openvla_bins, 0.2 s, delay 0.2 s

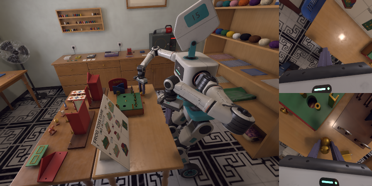R 27 -9 1369, 5 85 53, -60 -40 69, 43. L 169 168 783, 5 85 53, -79 -29 54, 0. Base. Camera 759, -5 -85 -53

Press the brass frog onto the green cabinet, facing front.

126 106 112 128 129 129 66 128 128 128 128 128 128 0 128 128 128
